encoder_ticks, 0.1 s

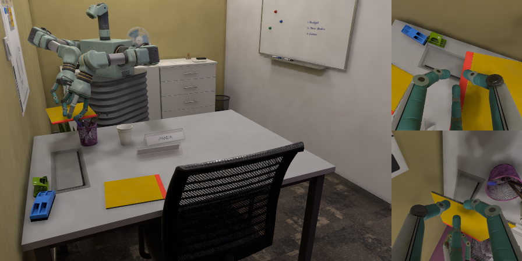R joints 110 -12 -106 84 100 -77 -3, 526 204 225, 51 19 -84, -56 81 -16, 30, tips 0 -23 147, 20 12 147, -19 11 146. L joints 106 58 -105 84 -108 70 -68, 638 394 223, 49 -12 -86, 18 -96 24, 30, tips 0 23 147, 20 -11 147, -19 -13 147. Torso joints 304. Base. Camera 1436 1456 625, -81 -47 -36, -50 86 0
3304,1913,847,3004,3188,1173,2008,30,0,-23,147,20,12,147,-19,11,146,3252,2707,850,3007,824,2839,1272,30,0,23,147,20,-11,147,-19,-13,147,304,0,0,2048

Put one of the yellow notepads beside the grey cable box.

3302,1909,848,2997,3175,1181,2016,29,0,-23,146,-2,21,140,-20,11,146,3253,2705,852,3014,832,2845,1283,39,0,23,147,20,-12,147,-40,12,143,304,0,0,2048
